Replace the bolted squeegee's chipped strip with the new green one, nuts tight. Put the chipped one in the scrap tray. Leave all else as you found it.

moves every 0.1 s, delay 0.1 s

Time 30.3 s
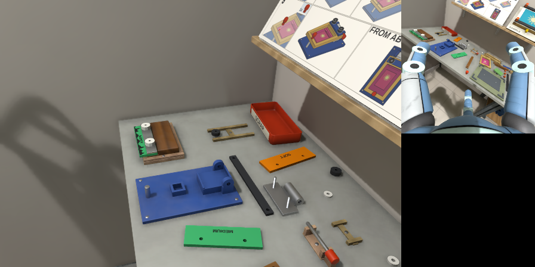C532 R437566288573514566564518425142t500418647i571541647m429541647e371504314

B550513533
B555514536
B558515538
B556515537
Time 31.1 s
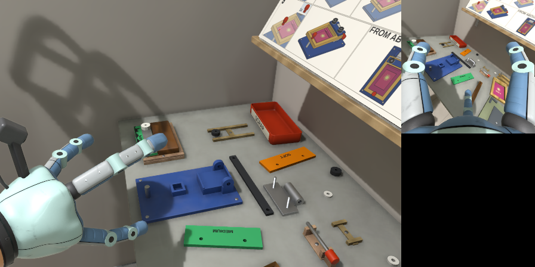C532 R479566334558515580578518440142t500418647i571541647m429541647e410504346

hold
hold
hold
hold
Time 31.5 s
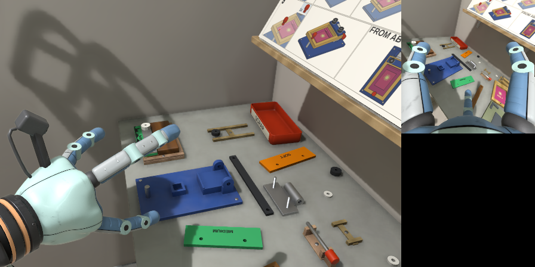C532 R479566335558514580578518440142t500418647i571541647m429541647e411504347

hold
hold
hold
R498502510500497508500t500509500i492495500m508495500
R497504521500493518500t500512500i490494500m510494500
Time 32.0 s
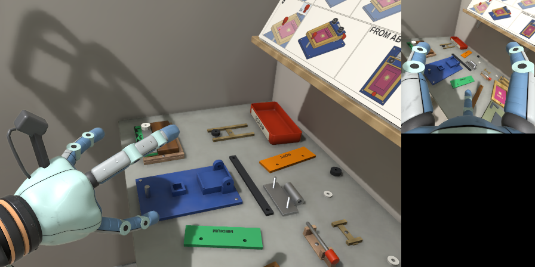C532 R479566336557515581578520441142t500418647i571541647m429541647e410504348

R495506533498489528500t500511500i490495500m510495500
R494508541495486535500t500508499i491495499m509495499
R493509547491486537500t500506500i491495500m509495500
R493509548488487537500t500505500i491494500m509494500
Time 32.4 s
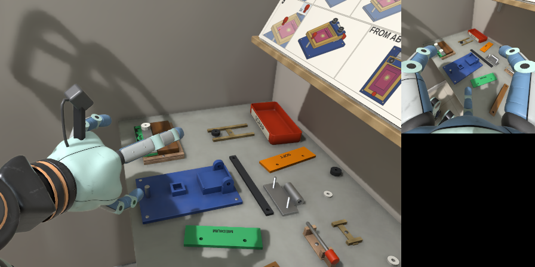C532 R477570352529539587571552453118t500432647i558533647m442533647e405504355

R492509549484489535500t500506500i490494500m510494500
R493509549480490531500t500507500i490494500m510494500
R493509550478492527500t500508500i490495500m510495500
R493510552476494524500t500508500i490494500m510494500
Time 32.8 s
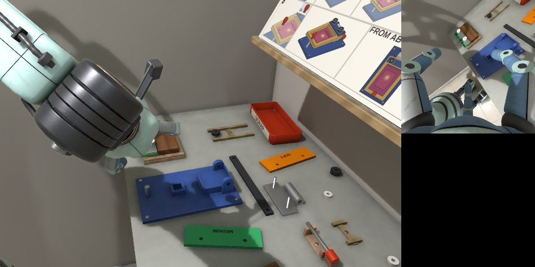C532 R474574371493562578550570449099t500438647i548527647m452527647e403504356

R492510552474497519500t500508500i490494500m510494500
R492510552474499514500t500508500i490494500m510494500
R491510551475502509500t500509500i489494500m511494500
R491511552475504505500t500511500i489494500m511494500
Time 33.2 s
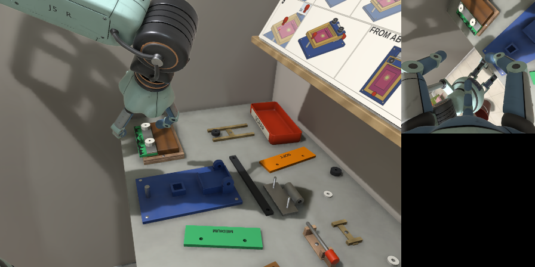C532 R469580396465582546531556423072t500449647i535520647m465520647e408504356

R491511553476507500500t500512500i495497500m505497500
R491511553478510496500t500512500i495497500m505497500
R490510552481512493500t500512500
R490511550483514491500t500505498i491495497m509495497
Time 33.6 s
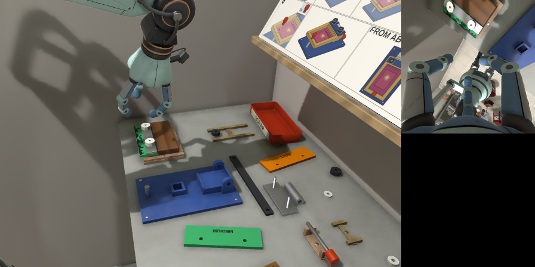C532 R466584416468592520523528407053t500462647i528516647m472516647e413506360

R490511551486516489500t500520492i473484486m527484486
R490511550490518488500t500507498i491495497m509495497
R491509543493517488500t500520493i480489489m520489489
R492508537496515489500t500493504i516509507m484509507
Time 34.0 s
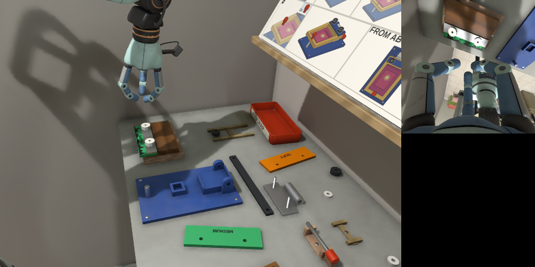C532 R463589438485599504503504400013t500478642i509505640m490505640e417509370

R494506529498512491500t500492504
R496505520500509493500
R497503510500505496500
R499501503i503502501m497502501
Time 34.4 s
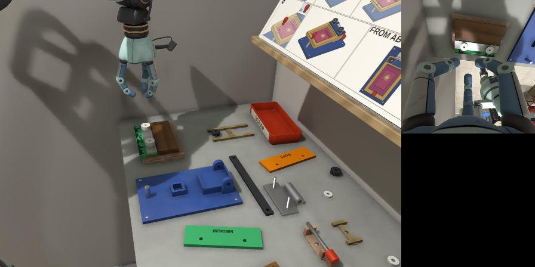C532 R461592451499600500484500401037t500472646i522513646m478513646e417512377

hold
hold
hold
hold
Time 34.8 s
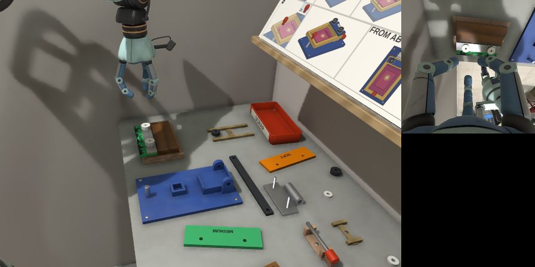C532 R460592452500600500483500401042t500471647i525514647m475514647e417512377

R500503500
R500510500e501509500
R501518500e502518499
R501524500e503523499
R500526500e503523499
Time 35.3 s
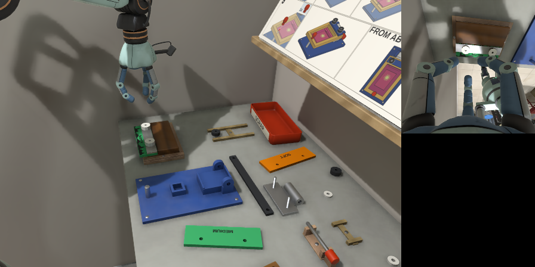C532 R461598452500600500483500401042t500471647i525514647m475514647e418519377

R500524500e503522499
R500518500e502520498
R499510499e501517496
hold
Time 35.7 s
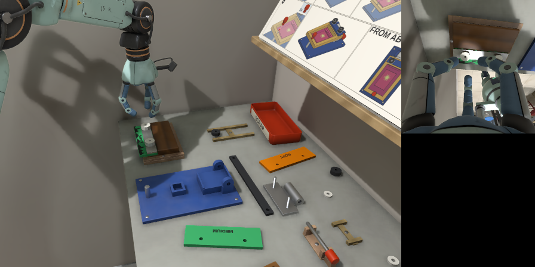C532 R461608452500600500483500401042t500471647i525514647m475514647e419528376

hold
hold
hold
hold
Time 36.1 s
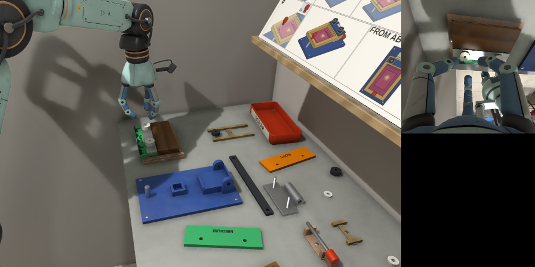C532 R460608452500600500483500401042t500471647i525514647m475514647e419528376

R500507503500494500500
R500514505500489500500
R500518505500488500500
R499519504500490500500
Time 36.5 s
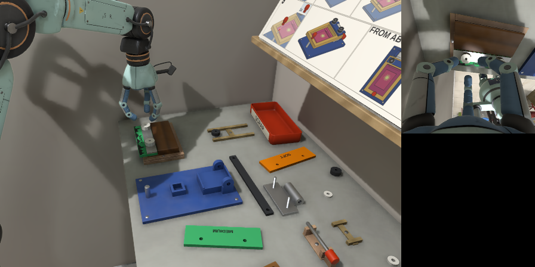C532 R460612453500600500494500400042t500471647i525514647m475514647e420529378

R500516502
R500512501
R500507500
hold
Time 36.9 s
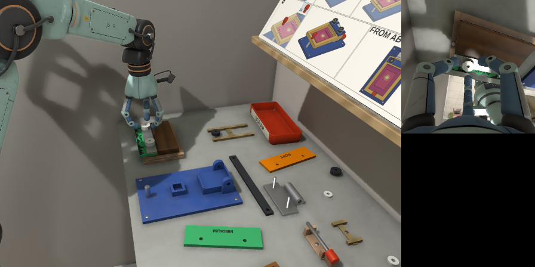C532 R460618454500600500500500400042t500471647i525514647m475514647e421530380

hold
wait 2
R500501500
R500502500
R500503500500499501500
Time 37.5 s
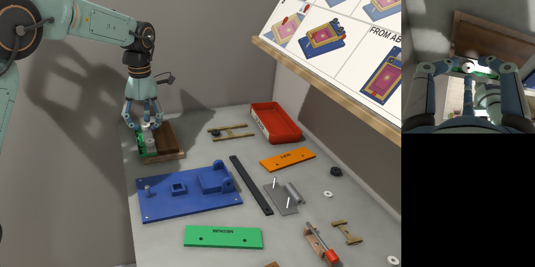C532 R460619454500600500500500400042t500471647i525514647m475514647e421530380

R500503500
R500502500500500500500
R500502500
R500503500
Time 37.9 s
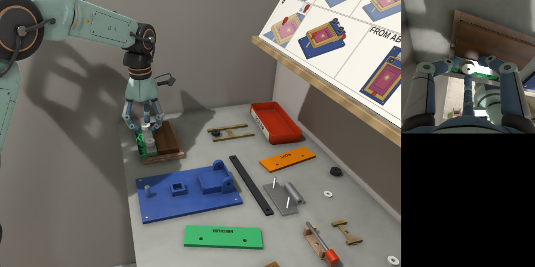C532 R460620454500600500500500400042t500471647i525514646m475514647e421530380

R500500500
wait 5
R499500499t500505500i496498500m504498500
R499499499501499500500
Rt500505500i495497500m505497500
R500500500500499500500t500505500i495497500m505497500
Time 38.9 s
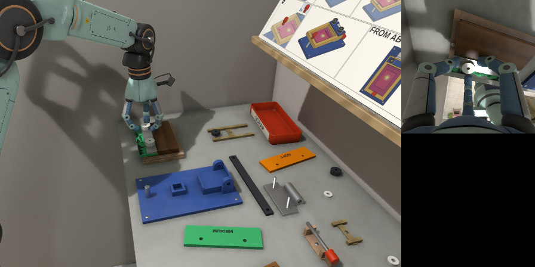C532 R460620454500600500501500400037t500474647i523513647m477513647e421530379

Rt500505500i495497500m505497500
R500500500500499500500t500505500i495497500m505497500
Rt500505500i495497500m505497500
R500500500500495500500t500503500i499500500m505497500
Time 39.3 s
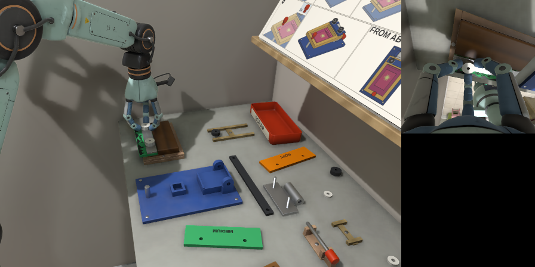C532 R460620454500600500503500400025t500480647i518511647m482510647e421530379

R500500500500475500500t500501499i498499499m502499499
R500500500500455500500t500508496i489493494m510494494
R500500500500446500500t500515493i481488489m518490489
R500500500500443500500t500520490i475484484m524487484
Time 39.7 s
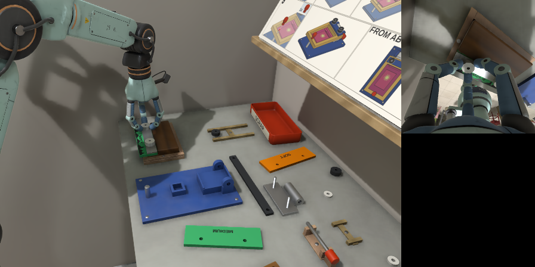C532 R460619454500600501537501407022t500481647i517511647m484509647e421530379

R500500500500443500500
R500499500500443500500i476486485
R500499500500442500500
R500499500500442500500
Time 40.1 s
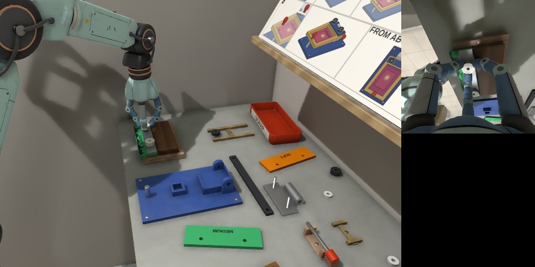C532 R460620454499600500595501467019t500483646i516509646m485509646e421530380

R500500500499443500500
R500500500499443500500
R500499500500444500500
R500499500500442500500
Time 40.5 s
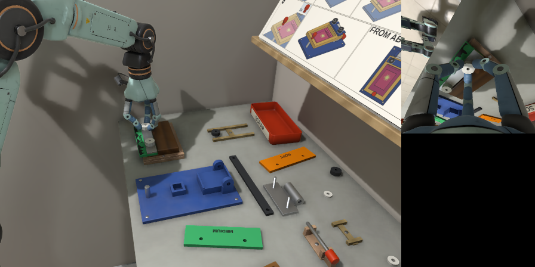C532 R460620454499600499580501560019t500483646i516509646m485509646e421530380

R500499500500442500500
R500500500500444500500
R500499500500444500500
R500499500499444500500
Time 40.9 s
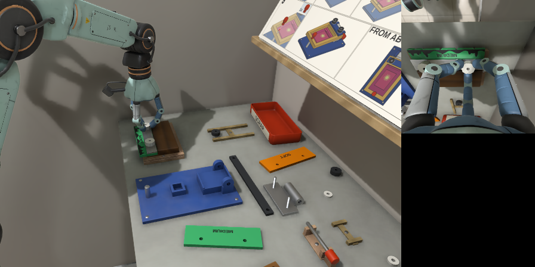C532 R460620454500600500517500599019t500483646i516509646m485509646e421530380

R500499500499444500500
R500500500500443500500
R500499500500442500500
R500499499500444500500
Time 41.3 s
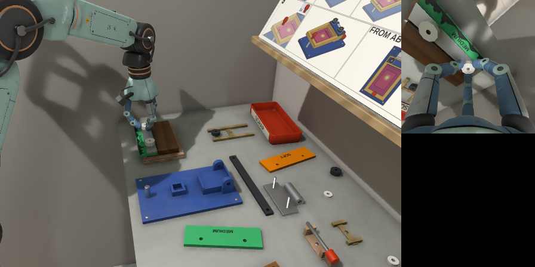C532 R460620454500600500436500577019t500483646i516509646m485509646e421530380

R500499500500443500500
R500499500500444500500
R499499500500443500500
R499500500500443500500
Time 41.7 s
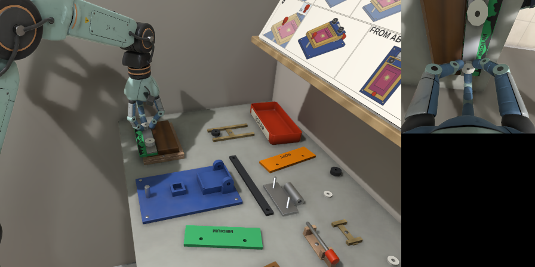C532 R460619454500600500400500491019t500483646i516509646m485509646e421530379

R500499500500444500500i477488485m524487484
R500499500500447500500
R500499500500467499500
R500499500500488499500
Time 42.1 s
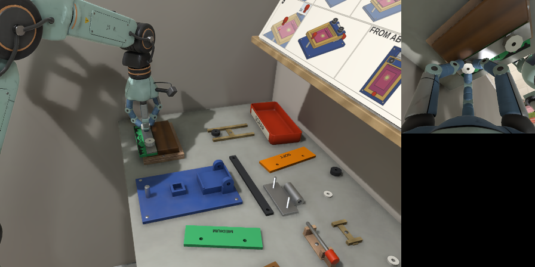C532 R460619454500600500436500423019t500483646i516509646m485508646e421530379

R500499500500498500500t500516492i480489488m521489487
Rt500513494i483492491m518491490
hold
hold
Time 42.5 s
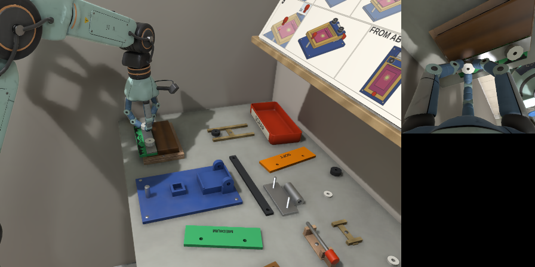C532 R460619454500600500440501420020t500482646i516510646m484509646e421530379

Ri483491491
Rt500507497i491495496m509495496
R500500500500501500500t500499500i500499500m501500500
Rt500498500i502501500m498501500
R500500499500501500500t500496500i503502500m497502500
R500500500500513500500t500494499i505503499m495503499
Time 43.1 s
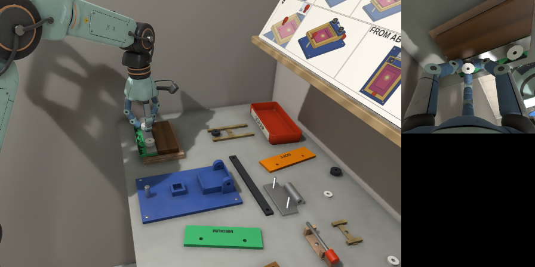C532 R460619454500600500439501421025t500480647i518511647m482510647e421530379

R500500500500535500500t500494500m495503500
R500500500500551500500t500497500m497502500
R500500500500556500500
R499500500500555500500
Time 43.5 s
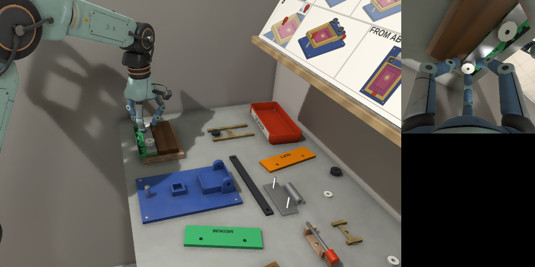C532 R460619454500600500406500466034t500475646i522513646m478512647e421530379

R499501500500555500500
R500501500500557500500
R501500500500555500500
R500500500500555500500i500499500
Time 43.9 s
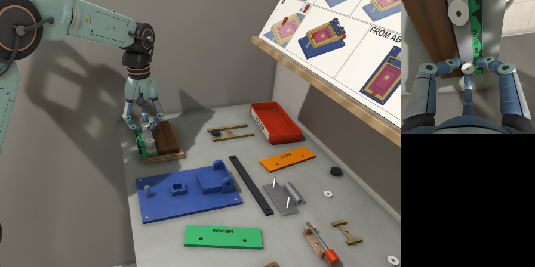C532 R460619454500600499418501557035t500475646i522513646m478512647e421530380

R500500500501555500500
R500500500501556500500
R500500500500556500500
R500500500500556500500
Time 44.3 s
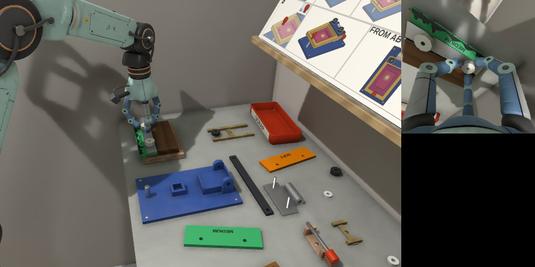C532 R460619454500600500488500599034t500475646i522512646m478512647e421530380

R500500500500555500500
R500500500500556500500
R500500500500556500500
R500500500501555500500
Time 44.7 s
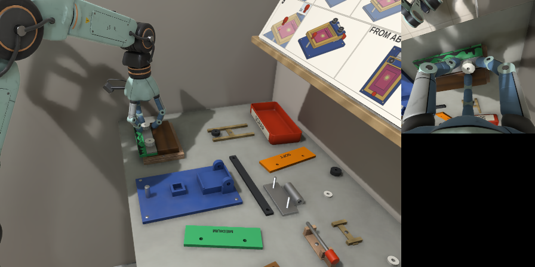C532 R460619454500600499557501582034t500475646i522512646m478512647e421530380

R500500500501556500500
R500500500500557500500
R500500500500556500500
R500500500501556500500
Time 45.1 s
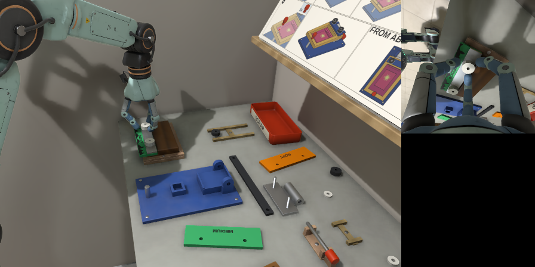C532 R460619454499600500600501501034t500475646i522512646m478512647e421530380

R500500499501556500500
R500500499500555500500
R500500500500556500500
R500500501500557500500
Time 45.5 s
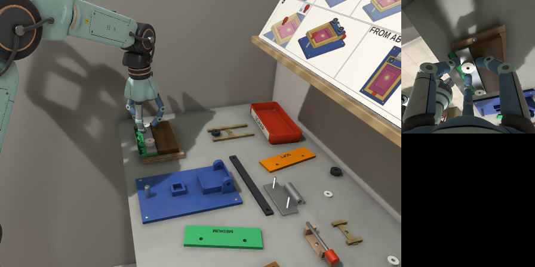C532 R460619453500600500574501433034t500475646i522512646m478512647e421530379

R500500500500556500500
R500500500500556500500
R500500500500555500500
R500500500500543499500
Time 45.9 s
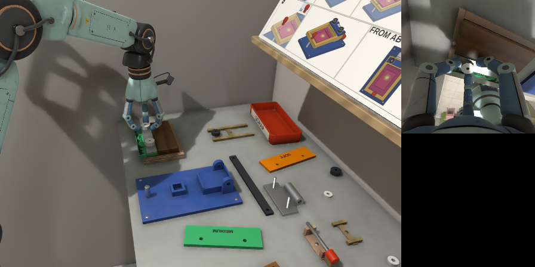C532 R460619454500600500499500400034t500475646i522512646m478512647e421530379

R500500500500521499500
hold
hold
Rt500504500i496498500m504498500
R499500500500499501500
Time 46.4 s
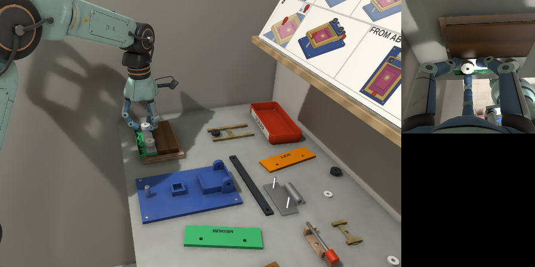C532 R460619454501600500470500405034t500475646i522512646m478512647e421530379

Rt500504500m504498500
R500500500500499500500t500504500i496498500m505497500
Rt500504500i496498500
R500500500500495500500t500502500m505497500
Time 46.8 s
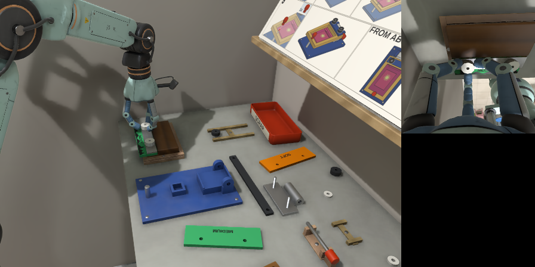C532 R460619454500600500471500404024t500480647i518510646m483510647e421530379

R500500500500476500500t500501500i500501500m502499499
R500500500500455500500t500505498i494496497m508496496
R500500500500446500500t500510495i488493493m514493492
R500500500500444500500t500514494i484490491m518490490
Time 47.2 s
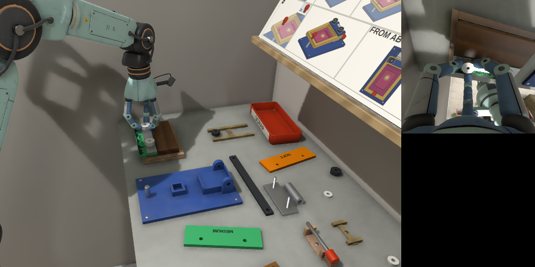C532 R460619454500600500517500401022t500481647i516510646m484509647e421530379

R500500500500444500500m517491491
R500499500500444500500
R500499501500444500500t500511494i485490491
R500499501500444500500
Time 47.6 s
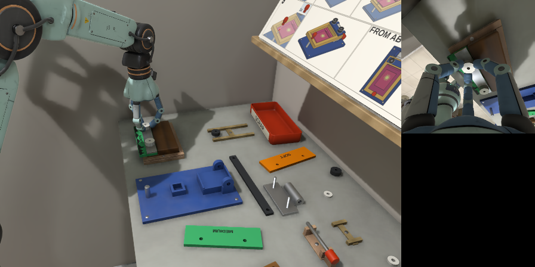C532 R460619454500600500585501447020t500482646i516510646m485509646e421530379

R500499500500444500500
R500499500499444500500
R499499501499443500500
R499499501500445500500
